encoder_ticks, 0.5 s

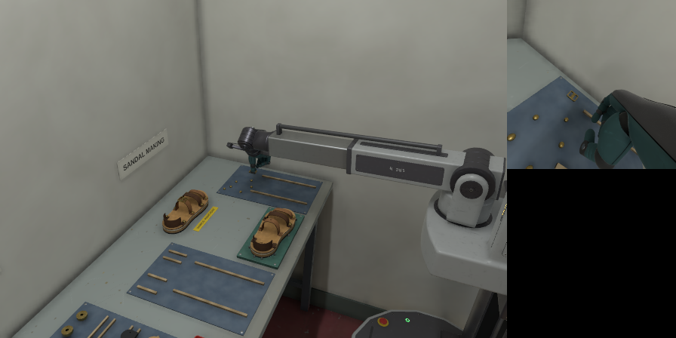R joints 6 85 269 -37 -83 88, 805 -185 879, 0 1 -100, -1 -100 -1, 1, tips 17 34 104, 18 63 105, 6 36 86, -9 31 78, -18 32 70. Torso joints 646. Base. Camera 229 1167 1758, 34 -79 -51, -92 -40 0
2115,3015,269,1633,1105,3054,1,17,34,104,18,63,105,6,36,86,-9,31,78,-18,32,70,646,0,0,2048

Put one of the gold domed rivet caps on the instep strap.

2136,2972,307,1626,1157,3065,0,17,34,104,18,62,105,6,36,87,-9,31,78,-18,33,70,646,0,0,2048
